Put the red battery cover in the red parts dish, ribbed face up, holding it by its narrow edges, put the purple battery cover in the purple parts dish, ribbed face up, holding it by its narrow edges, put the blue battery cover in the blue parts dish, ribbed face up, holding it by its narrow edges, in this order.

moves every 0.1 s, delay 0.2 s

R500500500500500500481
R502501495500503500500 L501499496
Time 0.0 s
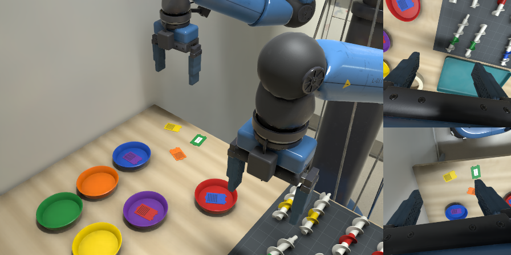C538 R495613448500600500580500440094e567579473 L531608345500600500580500440094e600567382

R505503486500509500462 L502497488
R509506473500514500500 L503496479
R513508461500516500460 L504497472
R515510454500518500461 L504499473
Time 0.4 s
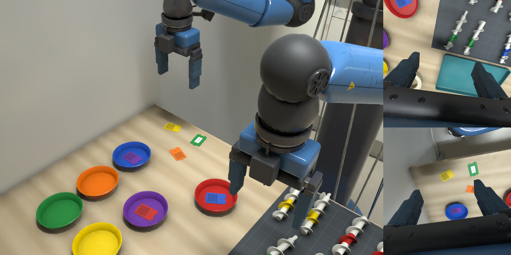C538 R496614444500600500574500432084e567579474 L531607342500600500580500440094e599566381

R515512452499519500500 L503503481
R515513452499519500500 L502504490
R516514452499518500500
R516514452499518500500 L500500500
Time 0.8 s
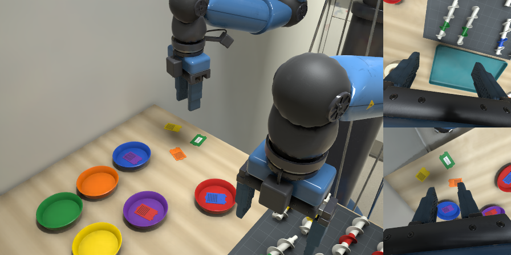C538 R503619424500600501552501415038e562579475 L533608332500600500580500440094e598564375

R516515452499519499500
R515517452499519499500
R515518453499518500500
R514520456499519500500
